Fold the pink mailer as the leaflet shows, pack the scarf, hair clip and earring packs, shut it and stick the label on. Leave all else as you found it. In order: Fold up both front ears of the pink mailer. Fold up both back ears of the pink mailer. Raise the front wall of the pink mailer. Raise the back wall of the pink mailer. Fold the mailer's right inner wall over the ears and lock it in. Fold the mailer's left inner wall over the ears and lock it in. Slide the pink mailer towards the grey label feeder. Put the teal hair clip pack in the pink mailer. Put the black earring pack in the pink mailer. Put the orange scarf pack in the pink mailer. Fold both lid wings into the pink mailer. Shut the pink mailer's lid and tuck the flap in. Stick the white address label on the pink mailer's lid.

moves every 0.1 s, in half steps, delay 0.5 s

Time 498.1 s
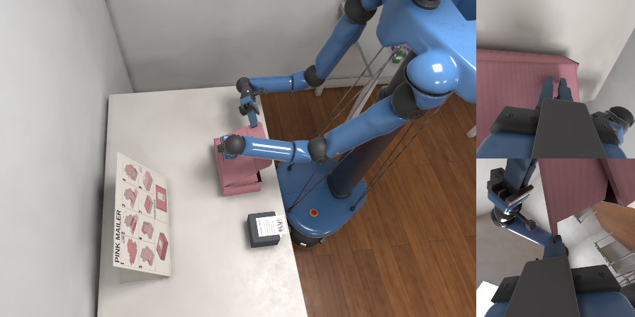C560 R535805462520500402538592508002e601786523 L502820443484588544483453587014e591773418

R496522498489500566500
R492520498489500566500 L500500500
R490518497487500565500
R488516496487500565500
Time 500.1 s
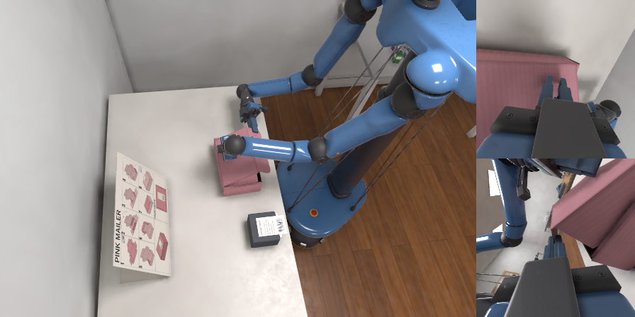C560 R535813462519500402458590492002e599786523 L502821443484588544483453587014e591773418

R500500500502500496540
R498498499504500493540 L500500500
R498498499503500495540
R500500500501500498540
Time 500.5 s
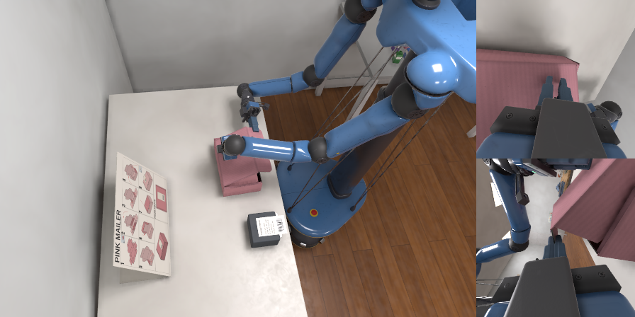C560 R535813462520500402463593492002e599786523 L502821443484588544483453587014e591773418

R500500500500500500532
R500500500504502502500
R497500505522508505500 L500498500
R496500512544514507500
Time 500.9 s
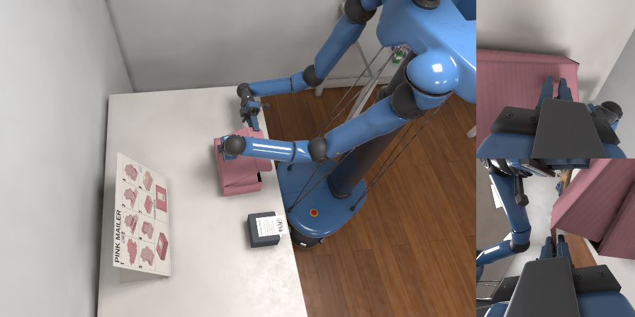C560 R535812462520500402466594494026e599786523 L502821443484588544483453587014e591773418

R495500513552518509500 L500498500
R494502512553520507500 L500498500
R492504512554520508500
R490508511553518511500
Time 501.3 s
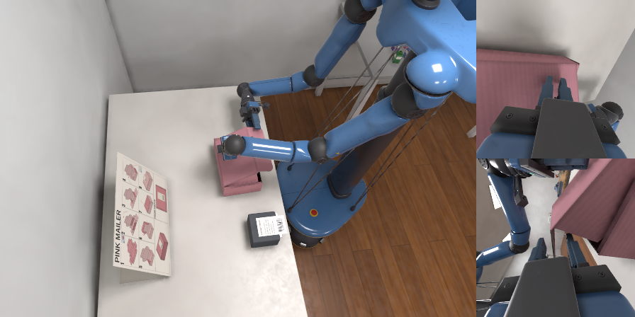C560 R535813463517508402465594501053e602786523 L502820443484588544483453587014e591773418

R486516506536508525500
R482520500518496539500 L496500500
R487514500507492530500 L474502507501498503500
R493508501501496516500 L448506514499496506500
